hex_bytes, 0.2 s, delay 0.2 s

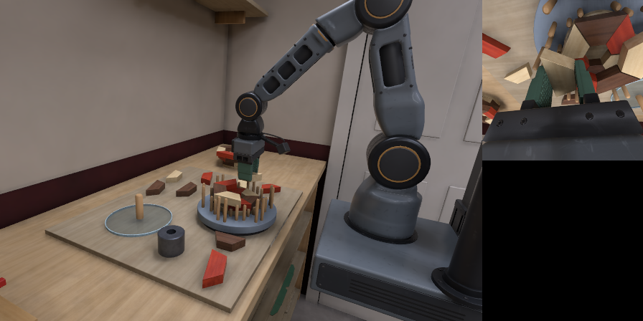R 37 248 716, 3 100 7, -40 8 -91, 34. Base. Camera 373, 2 29 96, 100 -7 0

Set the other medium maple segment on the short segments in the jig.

7FB81786C80B7F7802FF2800800800
